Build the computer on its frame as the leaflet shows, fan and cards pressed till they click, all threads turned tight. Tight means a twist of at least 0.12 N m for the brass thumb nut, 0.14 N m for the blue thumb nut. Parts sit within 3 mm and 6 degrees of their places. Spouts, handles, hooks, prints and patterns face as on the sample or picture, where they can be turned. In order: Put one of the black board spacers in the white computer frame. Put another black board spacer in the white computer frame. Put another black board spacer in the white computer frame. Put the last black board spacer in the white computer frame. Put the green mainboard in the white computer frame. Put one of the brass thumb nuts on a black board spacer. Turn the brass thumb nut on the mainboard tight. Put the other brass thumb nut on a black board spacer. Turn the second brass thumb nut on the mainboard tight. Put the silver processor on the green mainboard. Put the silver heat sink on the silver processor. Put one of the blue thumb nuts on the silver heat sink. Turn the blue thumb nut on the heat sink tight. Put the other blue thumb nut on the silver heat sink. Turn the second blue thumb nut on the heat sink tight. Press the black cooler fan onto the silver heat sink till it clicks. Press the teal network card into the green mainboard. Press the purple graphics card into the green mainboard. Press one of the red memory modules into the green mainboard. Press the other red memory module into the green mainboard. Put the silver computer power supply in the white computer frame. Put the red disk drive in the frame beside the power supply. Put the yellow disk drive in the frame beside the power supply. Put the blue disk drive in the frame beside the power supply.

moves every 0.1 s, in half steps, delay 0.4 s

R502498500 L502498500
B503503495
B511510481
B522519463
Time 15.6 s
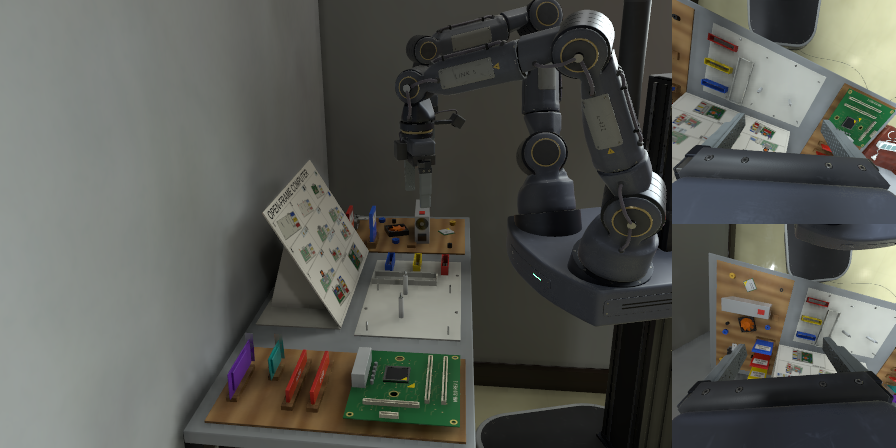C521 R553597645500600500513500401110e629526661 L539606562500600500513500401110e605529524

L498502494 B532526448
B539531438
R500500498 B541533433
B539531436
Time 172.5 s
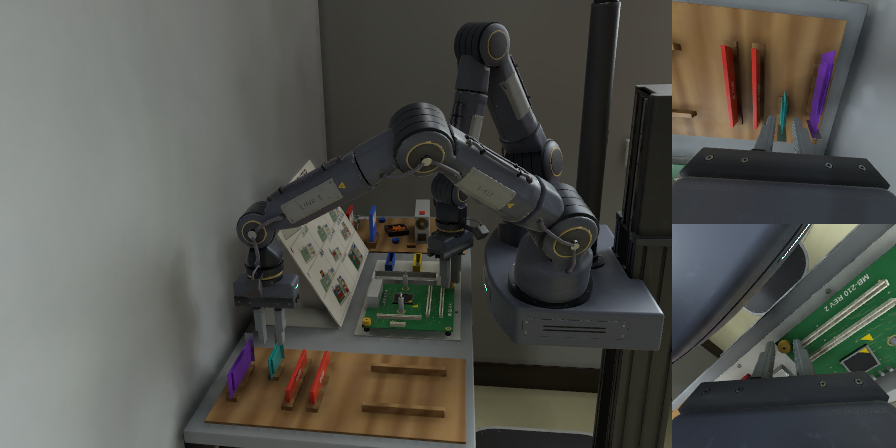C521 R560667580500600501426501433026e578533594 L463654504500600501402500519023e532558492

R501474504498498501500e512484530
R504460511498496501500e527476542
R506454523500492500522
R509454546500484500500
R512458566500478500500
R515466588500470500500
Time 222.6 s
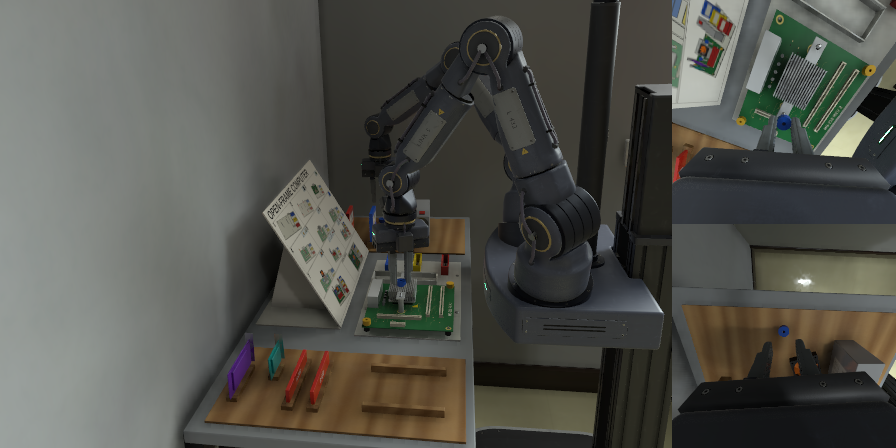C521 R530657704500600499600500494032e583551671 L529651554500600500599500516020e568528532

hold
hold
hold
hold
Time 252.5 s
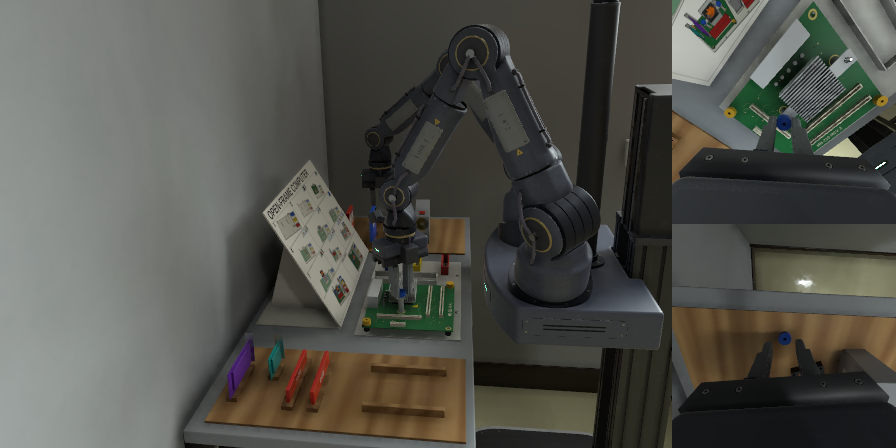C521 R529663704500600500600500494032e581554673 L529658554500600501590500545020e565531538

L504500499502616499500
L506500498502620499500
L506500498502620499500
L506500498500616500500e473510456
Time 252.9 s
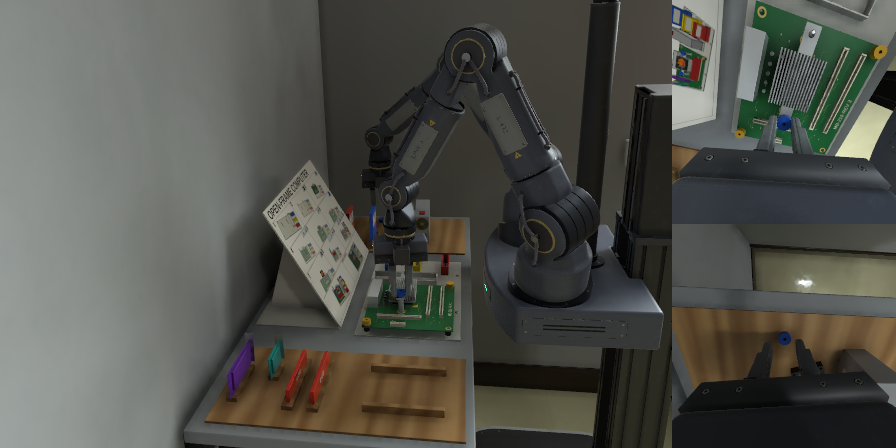C521 R529663704500600500600500494032e581554673 L528658554500600500599500490019e562531533

L508500497500620500500
L507500496502618499500
L507500496499616498500
L507500496499620498500
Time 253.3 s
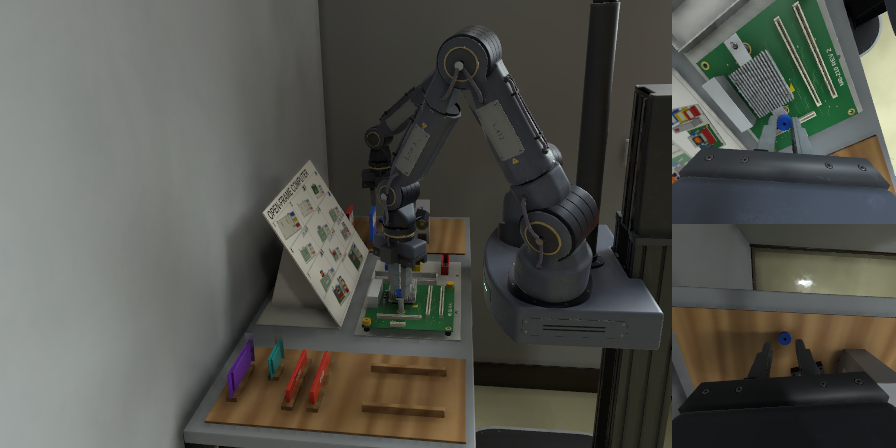C521 R529663704500600500600500494032e581554673 L528658554500600500561500421019e557532525

L507500496499620498500
L506500494499620498500
L506500494500618500500
L506500494500616500500
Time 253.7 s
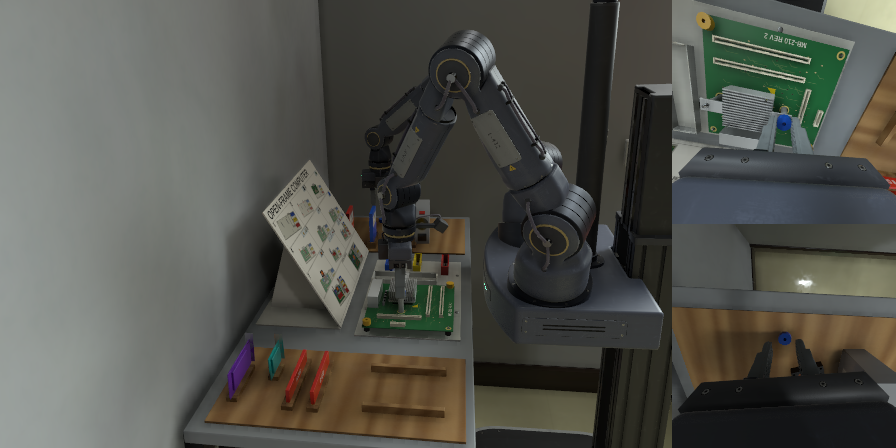C521 R529663704500600500600500494032e581554673 L528658554499600501482501402019e553534517

L506500492500618500500
L506500492498616501500
L504500492498618501500
L504500492498618501500
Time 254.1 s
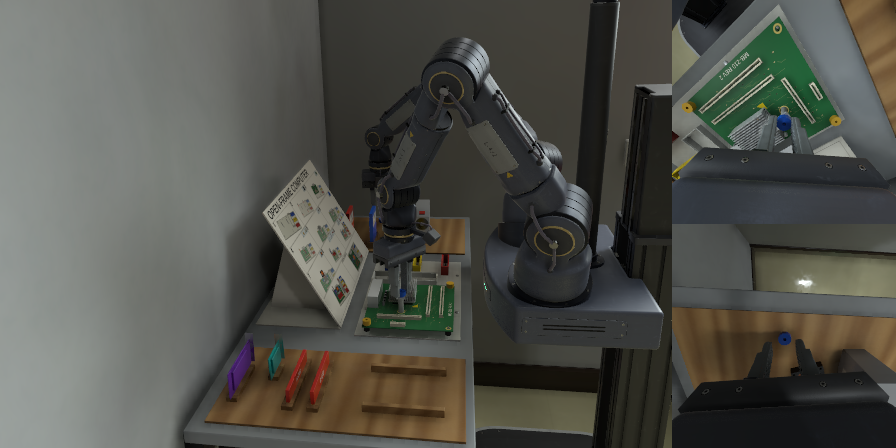C521 R529663704500600500600500494032e581554673 L528658555500600501415500447019e549537511

L504500492498616501500
L502500493498618501500
L502500493498620501500
L502500493500616500500
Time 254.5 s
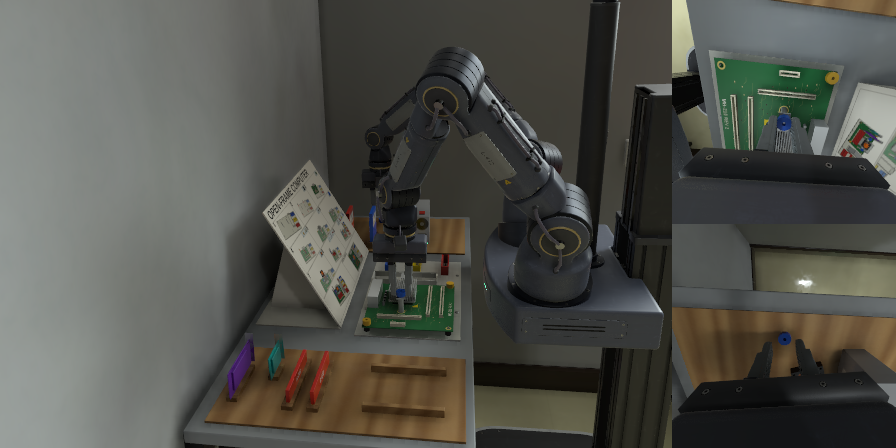C521 R529663704500600500600500494032e581554673 L529658555500600501404500528019e545540505

L502500493501612502500
L500500494501600502500
L501500496500580500510
L501500496500546500507
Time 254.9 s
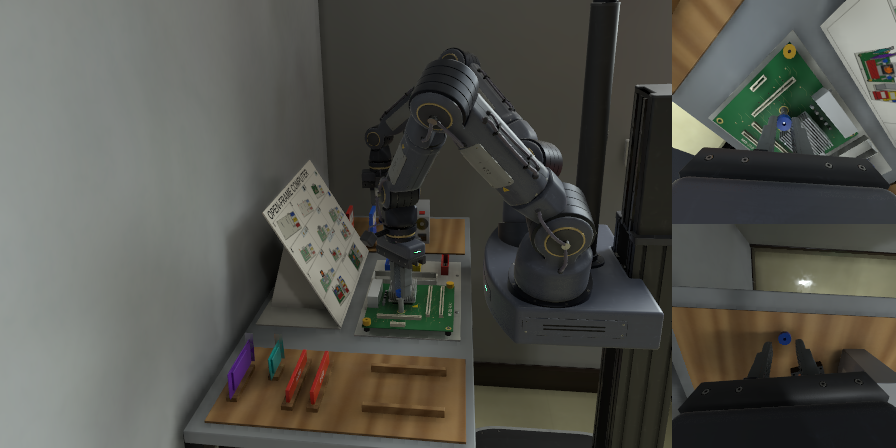C521 R529663704500600500600500494032e581554673 L529658554500600501456500590019e542544500

hold
hold
hold
hold
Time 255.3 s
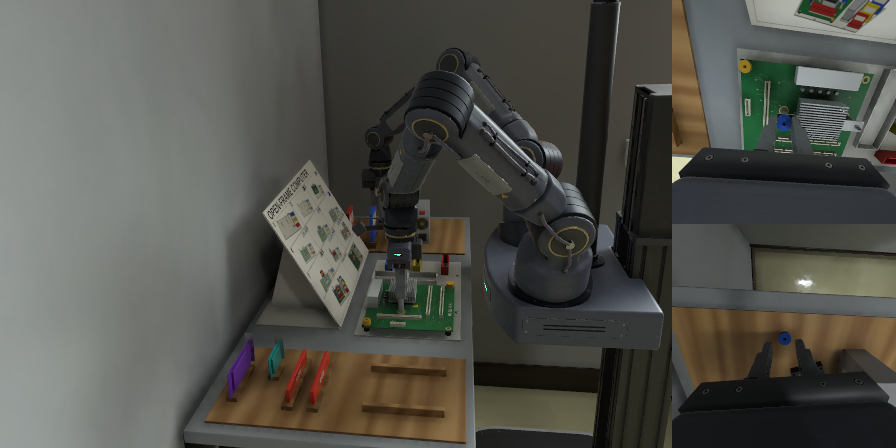C521 R529663704500600500600500494032e581554673 L529658554500600501523499597019e540548496

hold
hold
hold
L501500497500482500500e497502499
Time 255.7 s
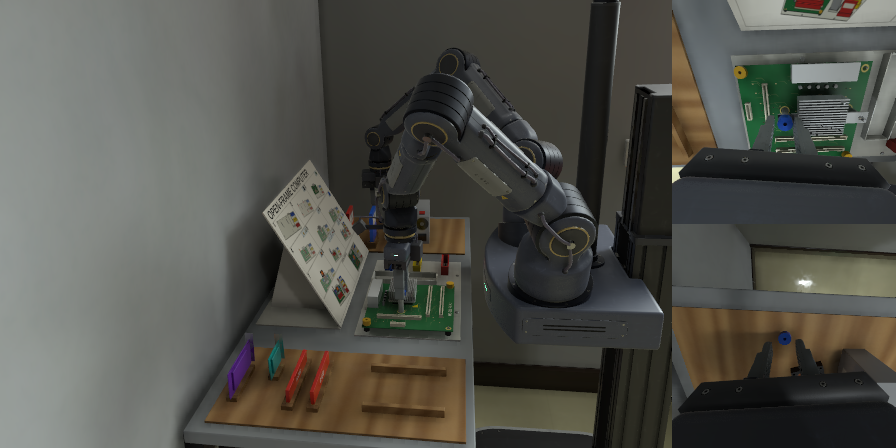C521 R529663704500600500600500494032e581554673 L529658554500600500531499595026e539548495

L502500499500460500500
L502498499500430500500
L502498499500406500500
L502498499500394500500
L502500499500390500500
L500498500500386500500
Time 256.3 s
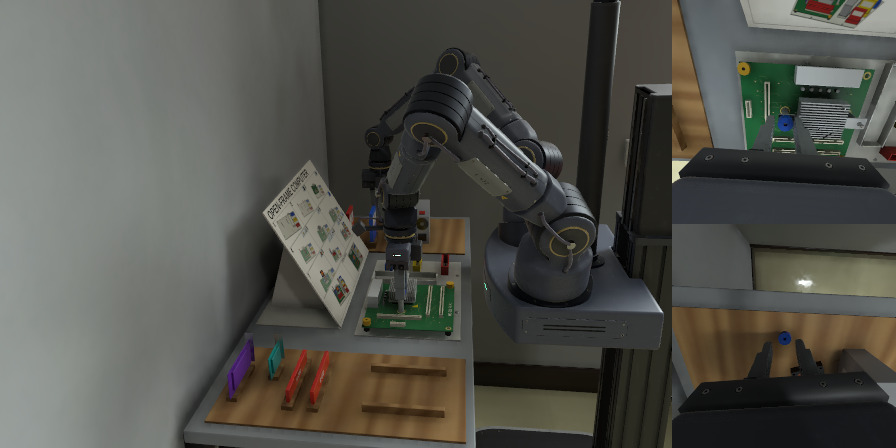C521 R529663704500600500600500494032e581554673 L529658554500600501518499598026e539548495

L499498498499388498500
L501498497499390498500
L501500497500388500500
L502500499498390501500
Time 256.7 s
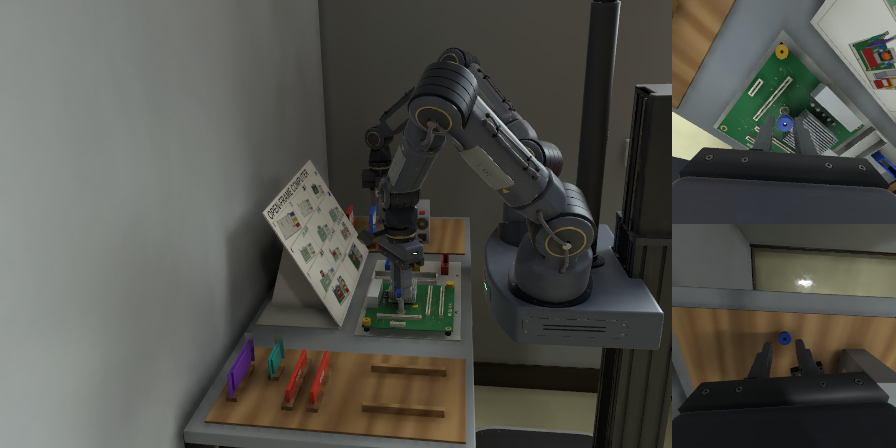C521 R529663704500600500600500494032e581554673 L529658554500600501449499586026e542544500

L500498500498388501500
L499498498500388500500
L501498497500388500500e513490521
L503500497499390498500
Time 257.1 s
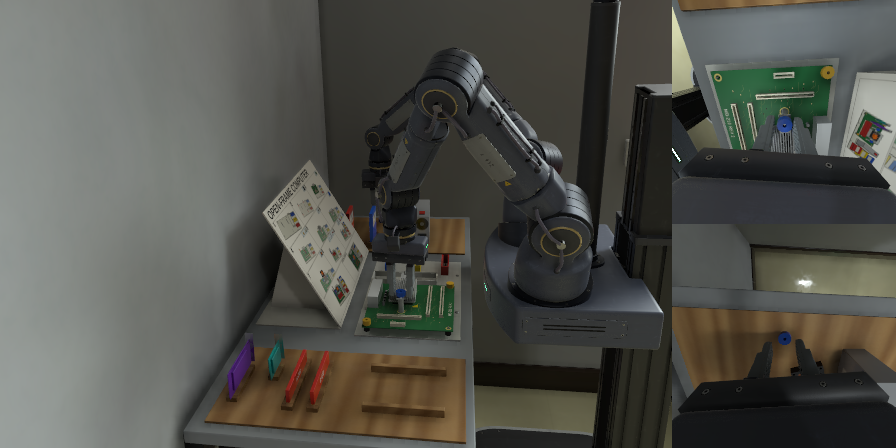C521 R529663704500600500600500494032e581554673 L529658554500600501403500523026e546540505

L501500497500388500500
L499498498500390500500
L502498499500390500500
L502500499500388500500
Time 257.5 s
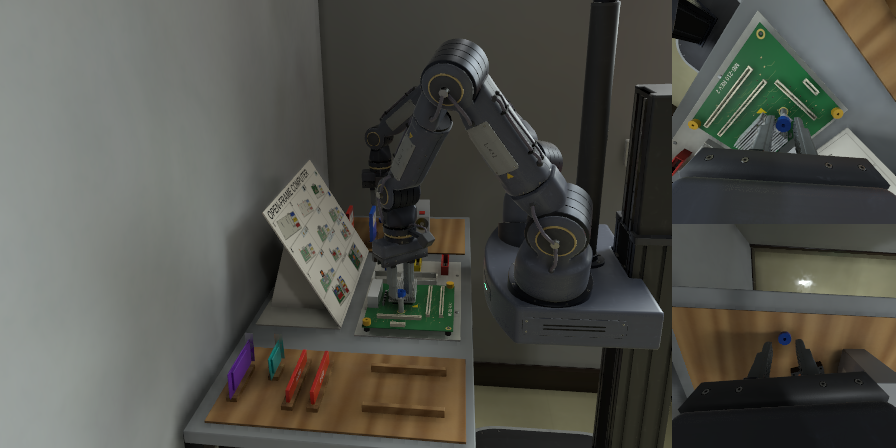C521 R529663704500600500600500494032e581554673 L528658554500600500416500446026e549537511

L503500497500390500500
L501500497500388500500
L501498497500388500500
L502498499500390500500
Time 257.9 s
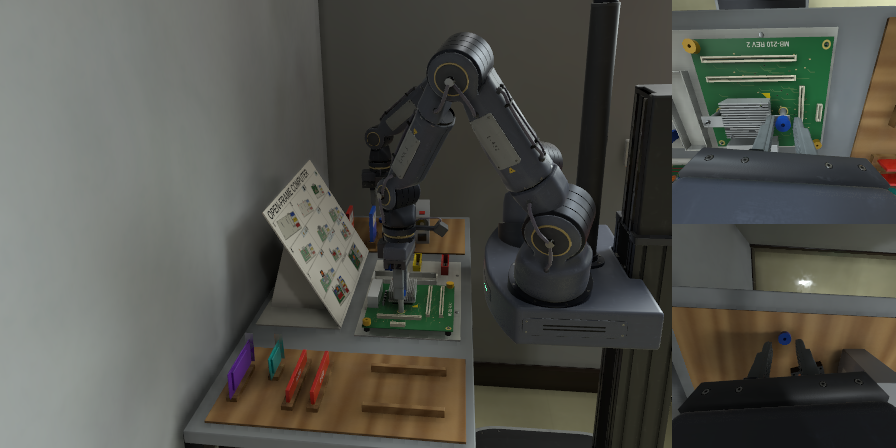C521 R529663704500600500600500494032e581554673 L528658554500600500480500402026e552534517

L501498497500394500500
L501500497500418500500
L501500497500444500494
L502500499500470500500
